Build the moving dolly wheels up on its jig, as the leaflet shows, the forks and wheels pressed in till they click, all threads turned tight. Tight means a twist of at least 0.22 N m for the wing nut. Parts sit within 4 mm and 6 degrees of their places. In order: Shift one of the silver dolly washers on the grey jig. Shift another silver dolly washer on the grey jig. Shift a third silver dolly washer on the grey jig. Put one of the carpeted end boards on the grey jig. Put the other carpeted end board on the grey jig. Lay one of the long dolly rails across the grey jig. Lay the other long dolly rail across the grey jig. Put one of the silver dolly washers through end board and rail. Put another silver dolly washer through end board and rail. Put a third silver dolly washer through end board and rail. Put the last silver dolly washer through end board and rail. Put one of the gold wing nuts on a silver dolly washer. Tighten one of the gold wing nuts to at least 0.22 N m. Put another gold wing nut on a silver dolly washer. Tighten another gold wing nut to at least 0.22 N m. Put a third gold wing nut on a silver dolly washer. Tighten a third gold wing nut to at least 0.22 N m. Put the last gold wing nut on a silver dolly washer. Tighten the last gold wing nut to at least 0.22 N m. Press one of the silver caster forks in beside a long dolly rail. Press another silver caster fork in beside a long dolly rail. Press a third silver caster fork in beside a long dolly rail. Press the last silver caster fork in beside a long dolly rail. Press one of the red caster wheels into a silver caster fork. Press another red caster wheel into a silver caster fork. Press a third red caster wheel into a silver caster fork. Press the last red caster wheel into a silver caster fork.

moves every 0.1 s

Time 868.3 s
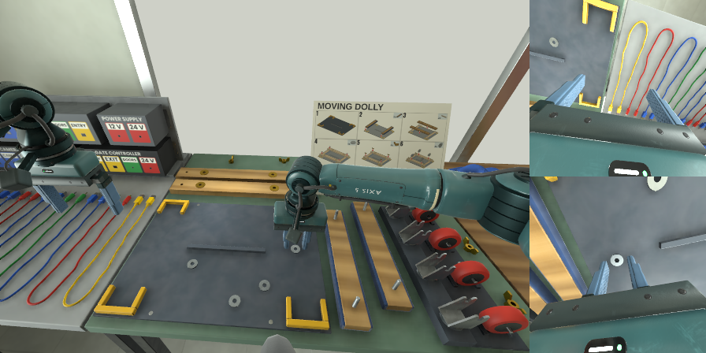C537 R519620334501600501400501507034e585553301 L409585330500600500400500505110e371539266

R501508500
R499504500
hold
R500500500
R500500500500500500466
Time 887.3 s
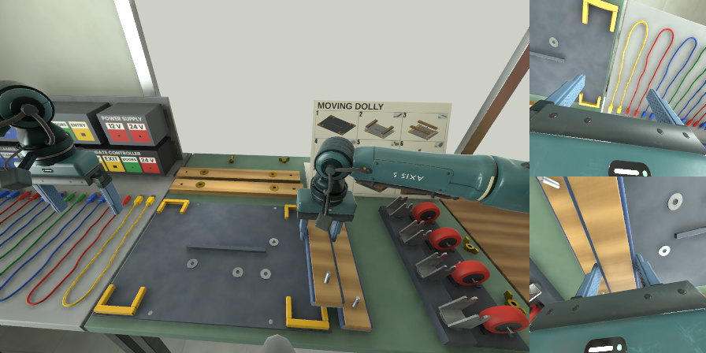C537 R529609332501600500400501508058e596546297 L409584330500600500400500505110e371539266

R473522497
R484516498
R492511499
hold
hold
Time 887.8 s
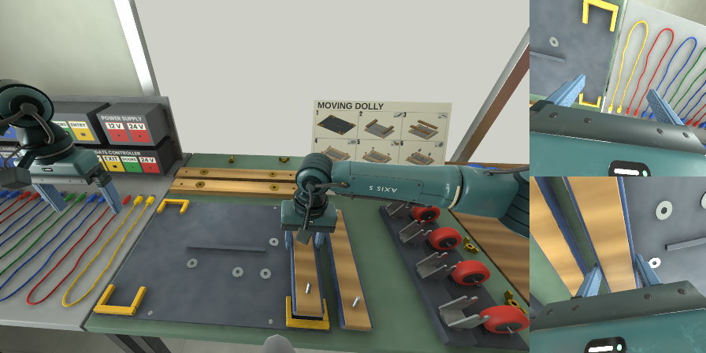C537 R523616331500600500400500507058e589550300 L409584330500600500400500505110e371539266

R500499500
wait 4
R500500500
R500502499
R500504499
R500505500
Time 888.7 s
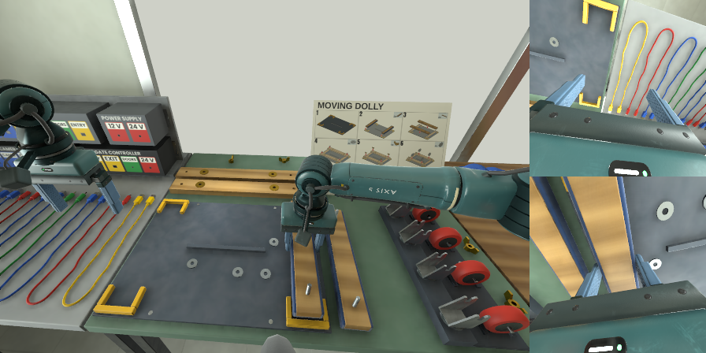C537 R523617331501600500400501507058e589550300 L409584330500600500400500505110e371539266

R500505500
R500505500
R500505500
R500505500
R500504500
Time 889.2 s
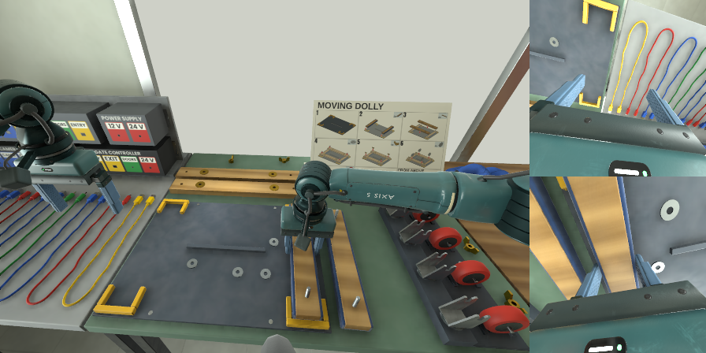C537 R523620331501600500400501507058e589552300 L409584330500600500400500505110e371539266

R500502500
hold
hold
R500500500500500500510
hold
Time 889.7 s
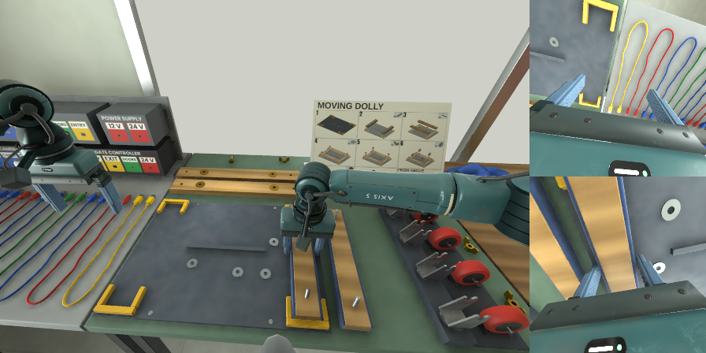C537 R523621331501600500400500507067e589552300 L409584330500600500400500505110e371539266

hold
hold
hold
R500492499
R500482499
R508473499
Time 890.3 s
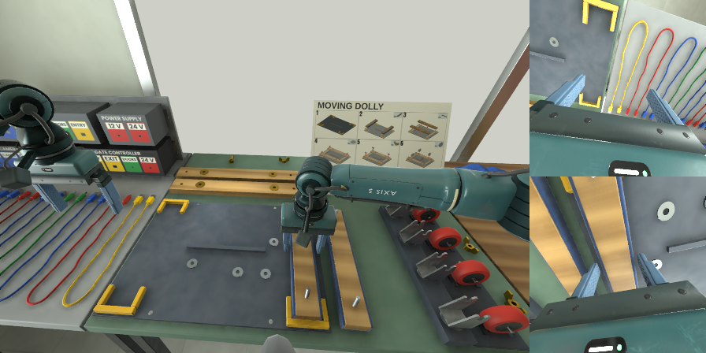C537 R523617331501600500400501507068e590551300 L409584330500600500400500505110e371539266

R518470498
R534469496
R549469494
R559471493
R562475492
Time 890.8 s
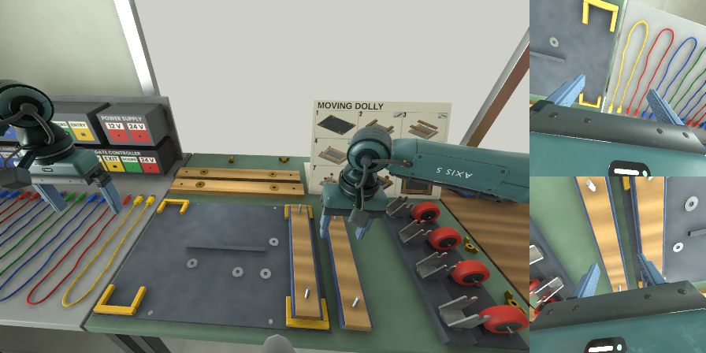C537 R545600328500600500400500507068e606543290 L409584330500600500400500505110e371539266

R564477492
R564479491
R564480492e530491458
R564481492
R564481493
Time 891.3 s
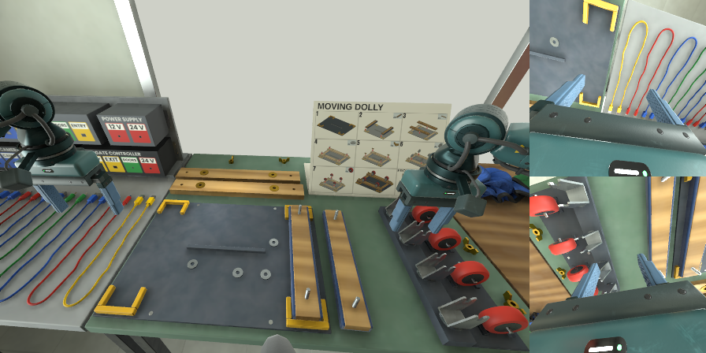C537 R576591324500600500400500507068e624540267 L409585330500600500400500505110e371539266

R561483492
R552485494
R538489495
R521493498
R508497499500500499500
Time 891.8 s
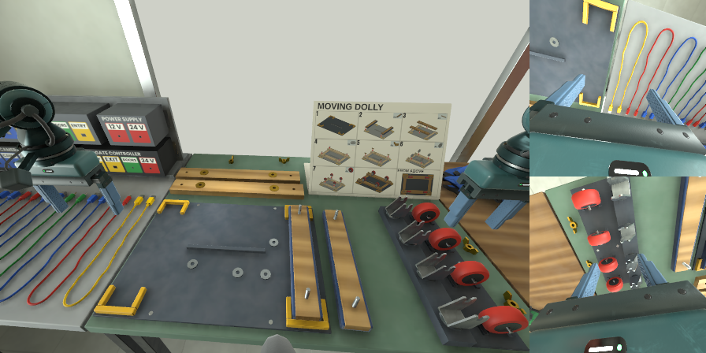C537 R599584320500600500400500507068e630540254 L409585330500600500400500505110e371539266

hold
hold
hold
hold
B502499499
B511498499
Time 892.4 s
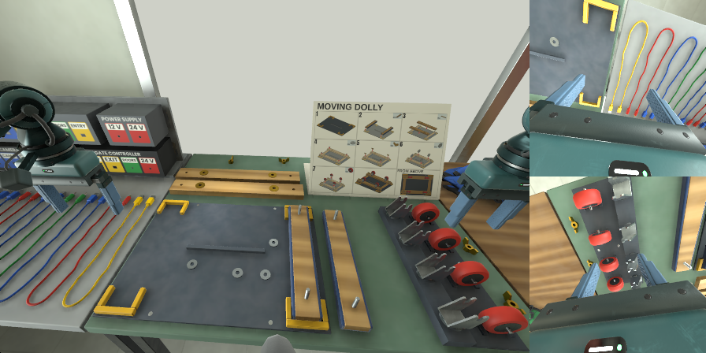C537 R599584320501600500400501507068e630540254 L409584330500600500400500505110e371539266

B526497498
B542496497
B553494496
B556494496
B553494496
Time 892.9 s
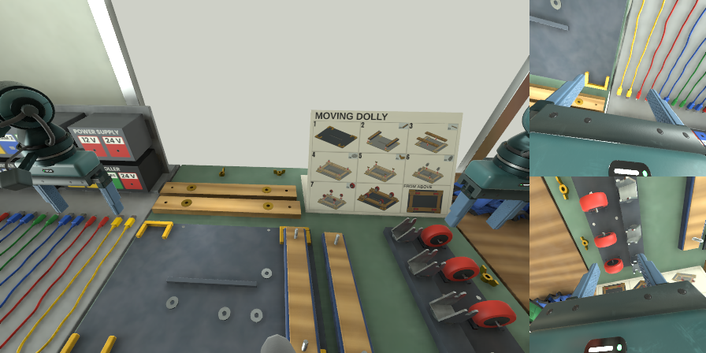C537 R599584320501600499400501507068e630540251 L409585330500600500400500505110e370539263

B544495497
B531496498
B514499499
R500499498
hold
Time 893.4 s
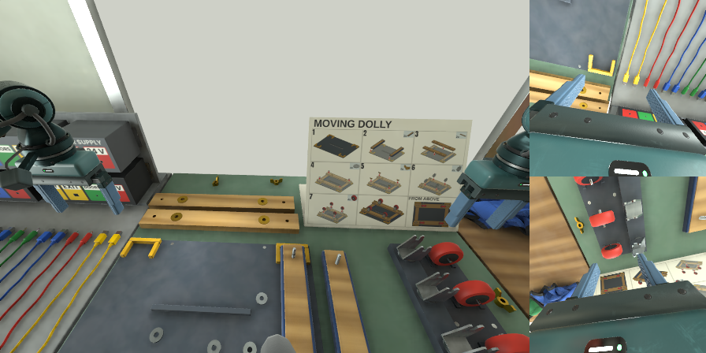C537 R599584320501600499400501507068e630540254 L409585330500600500400500505110e371539267

hold
hold
hold
hold
L512501497500500500460
L526503493
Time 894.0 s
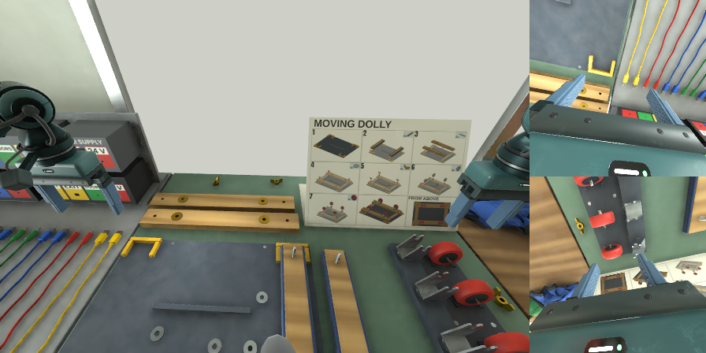C537 R599584320501600500400501507068e630540254 L410585330500600500400500505109e371539267

L542504489
L552505486
L559506484
L562507483e518496530
L563507483e523495534
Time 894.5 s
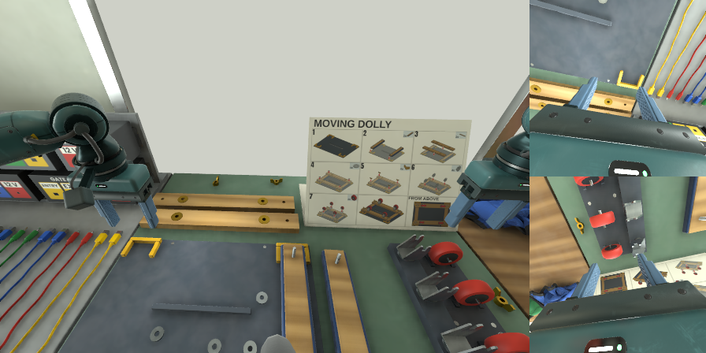C537 R599584320501600500400501507068e630540254 L434587323500600500400500505070e377538278

L563507483500501500500e528496537
L562508483e534499539
L562508483e540499539
L563509483500500499500e547498538
L563510483
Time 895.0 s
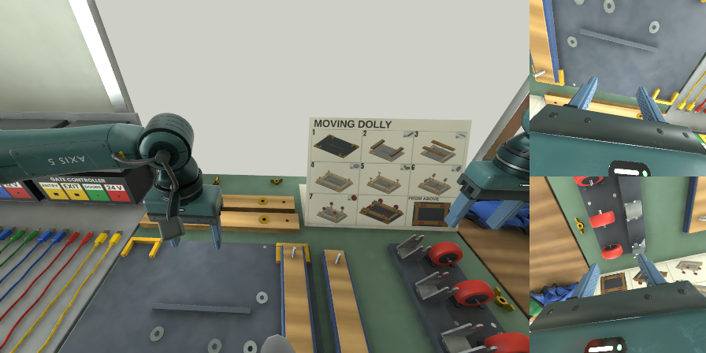C537 R599584320501600500400501507068e630540254 L466591314499600500400499506070e397537298

L563509483
L562510482
L562512483
L561513483500501499500
L561515482
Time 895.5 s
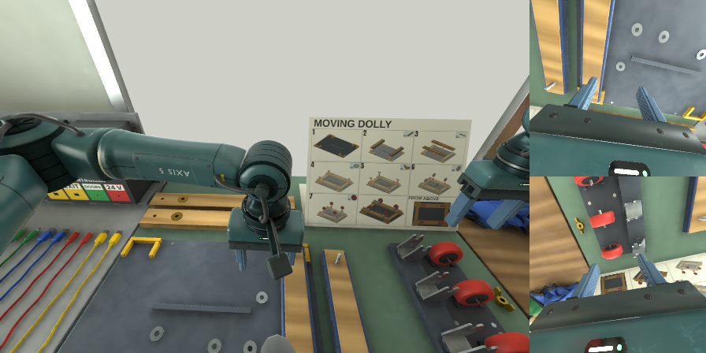C537 R599584320501600500400501507068e630540254 L502597304499600500400499507070e428539312

L560517483
L560520483
L557522484
L548523486
L538523490
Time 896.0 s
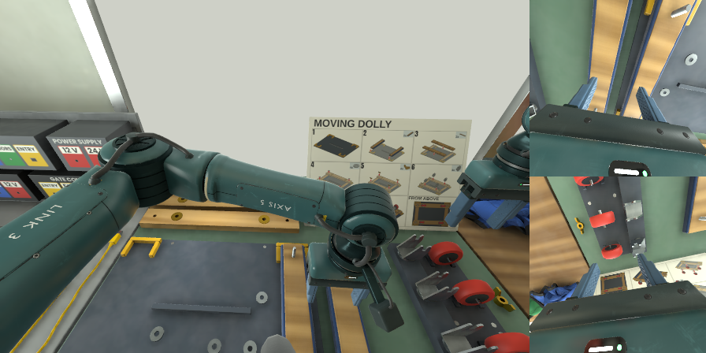C537 R599584320501600500400501507068e630540254 L531608295499600500400499507070e459545311

L524518494
L513512497
L505506499
hold
hold
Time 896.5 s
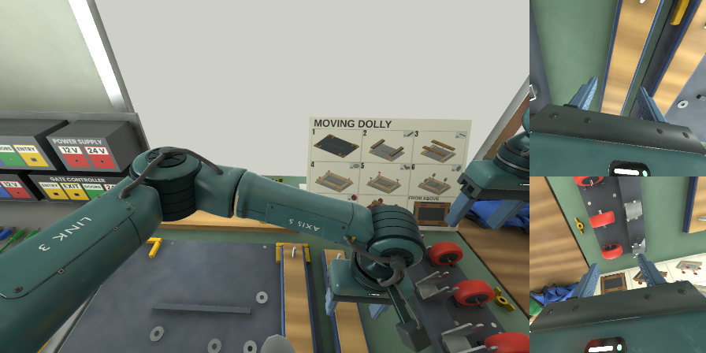C537 R599584320501600500400501507068e630540254 L538614293500600500400500507070e466549309

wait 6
L499500500
hold
hold
hold
L499508498
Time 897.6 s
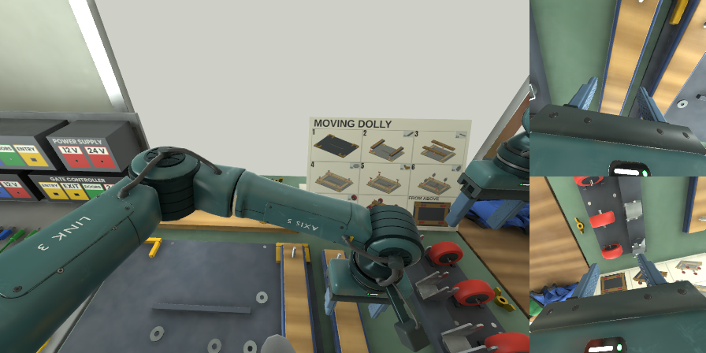C537 R599584320501600500400501507068e630540254 L538613293500600500400500507070e465548309

L497515496
L498520497499501501500
L499518499
L500514500500500500500
L500508500
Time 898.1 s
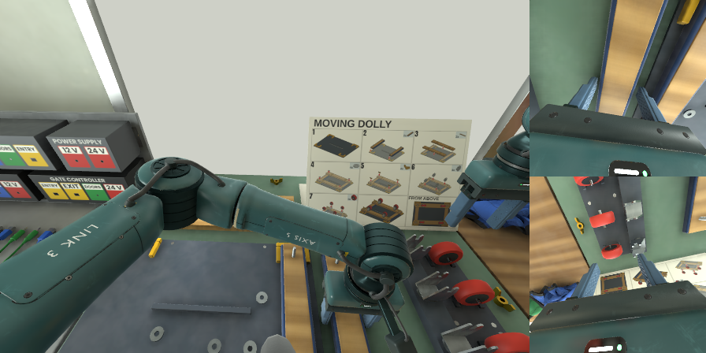C537 R599584320501600500400501507068e630540254 L537621292499600499400499508070e466553309

L500504500
hold
hold
L500500500500500500460
L500500500500500500460
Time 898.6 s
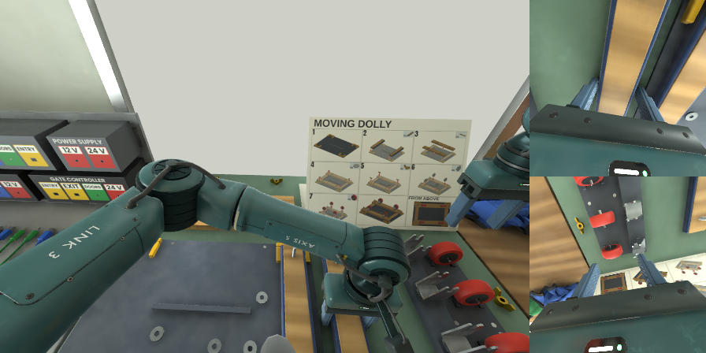C537 R599584320501600500400501507068e630540254 L537623292500600500400500508062e466553309

L500500500500500500460
L500500500500500500460
L500500500500500500490
L500500500500500500490
L500496500500500500490
L500490500
L500483500
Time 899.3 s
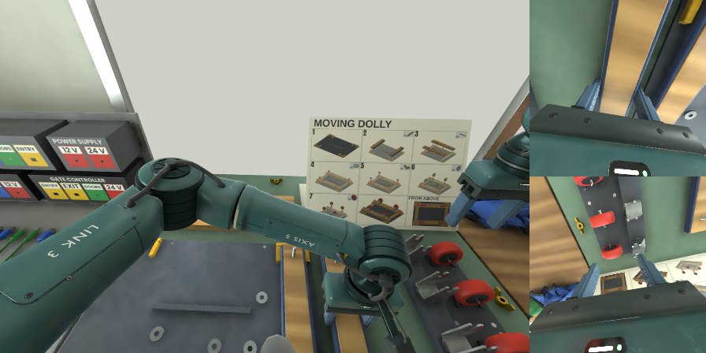C537 R599584320501600499400501507068e630540253 L537621292500600500400500508058e466552309

L500481500
L500483500
hold
hold
hold
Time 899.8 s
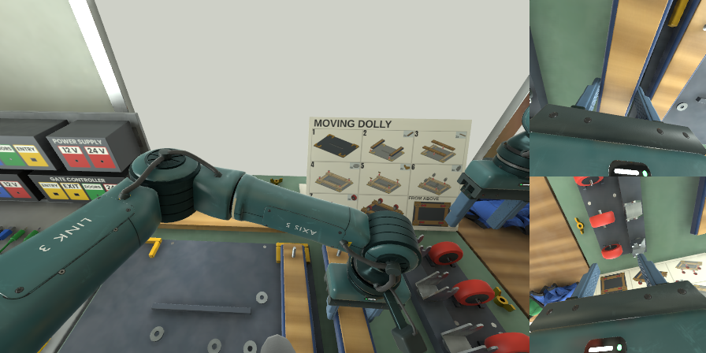C537 R599584320501600500400501507068e630540254 L537615292500600500400500508057e465549309

L491490501
L481480501
L469472502
L462469502
L456468503
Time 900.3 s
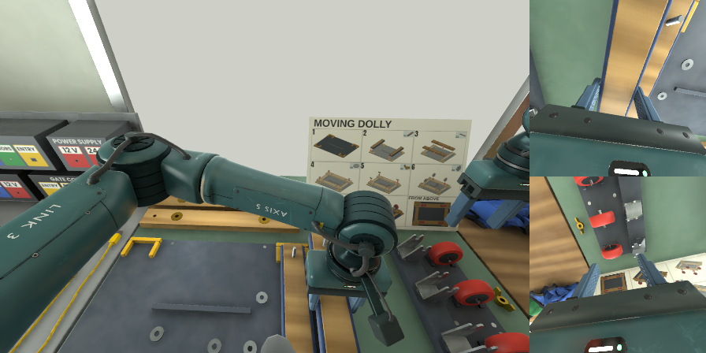C537 R599584320501600500400501507068e630540253 L526605293500600500400500508057e454543312

L453470503
L450475504
L449479504
L447483503e445489492
L446486503e443492488
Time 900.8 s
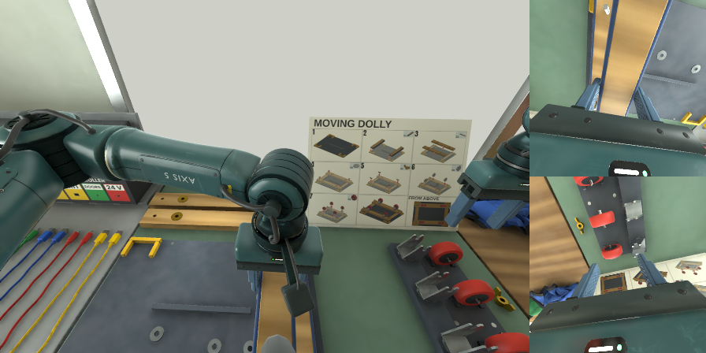C537 R599584320501600500400501507068e630540253 L503594294500600500400500507057e427537312

L445490504500499500500e442495482
L444493504e441497476
L444497504
L445500504
L444504504499499501500
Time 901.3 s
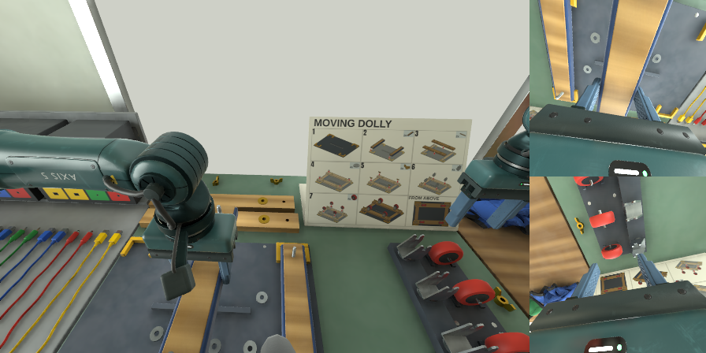C537 R599584320501600500400501507068e630540253 L472590296501600500400501507057e396536298

L444507503
L445511503
L445515503e459509447
L447518503500499501500e466507447
L449521503e473506448
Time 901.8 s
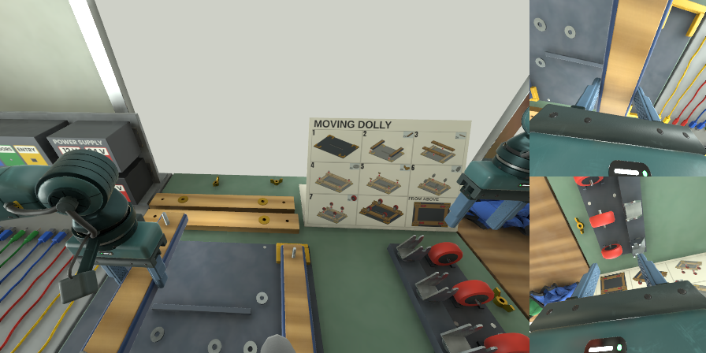C537 R599584320501600500400501507068e630540253 L444597298500600499400500506057e373542272

L451526503
L454529503
L460531502
L468530501
L479524501
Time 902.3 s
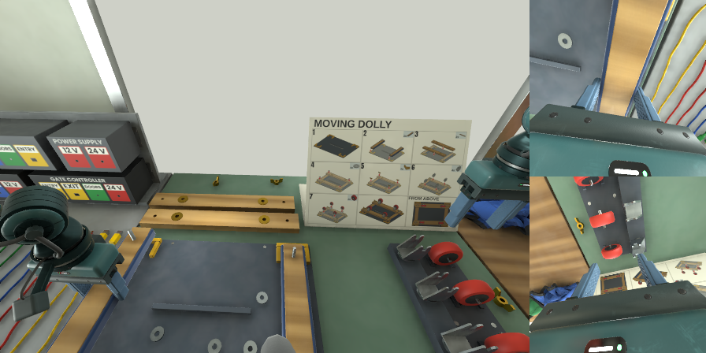C537 R599584320501600500400501507068e630540253 L422612299500600499400500505057e366545251

L488516500
L495507500
L499501500
hold
hold
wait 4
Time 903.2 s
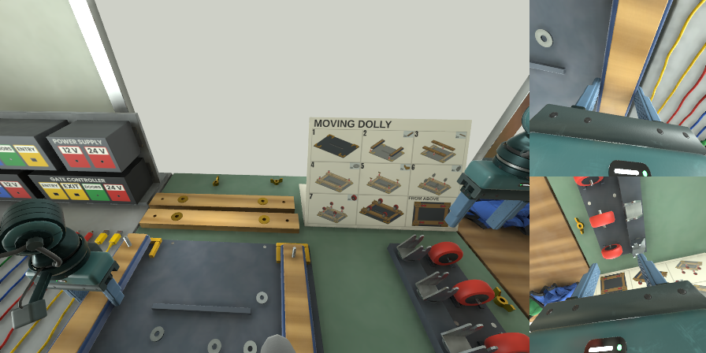C537 R599584320501600500400501507068e630540253 L419616299500600499400500505057e365545249

hold
L503500500
L505502500
L505503500500499500500
L503504500
L501504499
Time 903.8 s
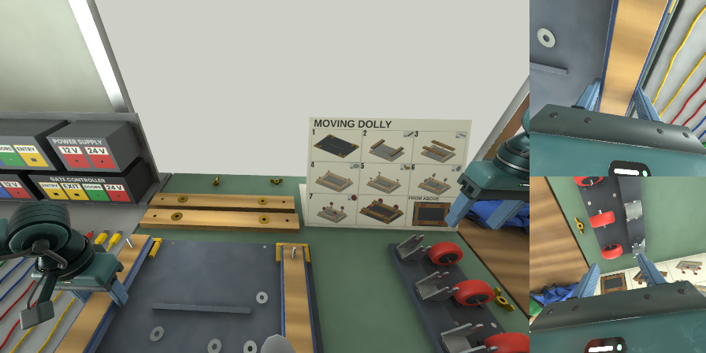C537 R599584320501600500400501507068e630540253 L421617299500600500400500504057e366546251

L500505499
L500505500
L500506500
L500505500
L500503500
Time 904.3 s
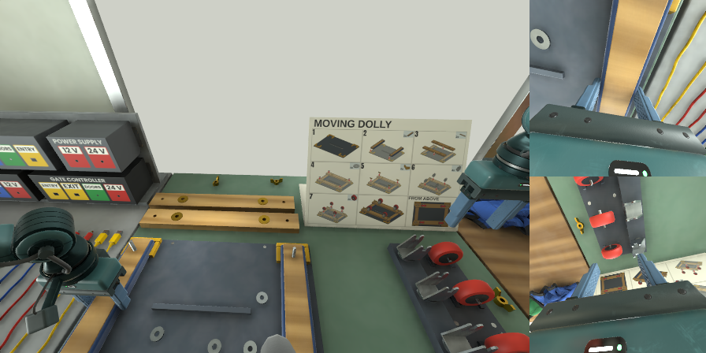C537 R599584320501600500400501507068e630540253 L421621299500600499400500505058e366546252

hold
hold
L500501500500500500510
hold
hold
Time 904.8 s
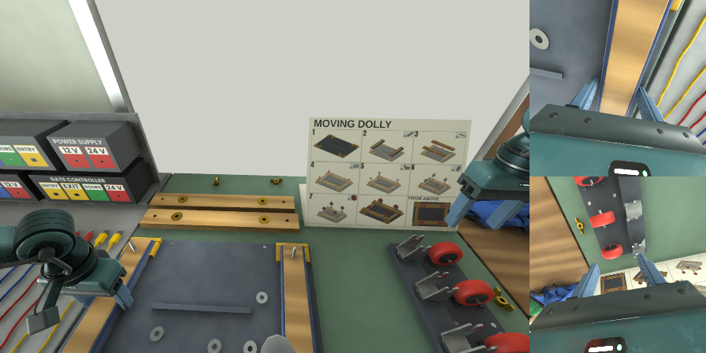C537 R599584320501600500400501507068e630540254 L421621299501600500400501505068e366546252

hold
L500495500
L500484500
L504476504500496500500
L511474513500488500497
L521477525499477500500
